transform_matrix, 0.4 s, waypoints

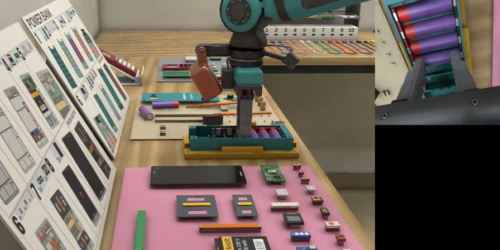R 693 -205 872, 0 0 -100, -23 97 0, 36. Camera 605 818 1208, 18 -93 -31, -98 -19 1
matrix: -0.972 -0.233 -0.002 0.693 -0.233 0.972 0.003 -0.205 0.002 0.003 -1.000 0.872; gripper: 0.036

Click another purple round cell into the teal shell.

matrix: -0.972 -0.233 -0.001 0.693 -0.233 0.972 0.001 -0.205 0.000 0.002 -1.000 0.860
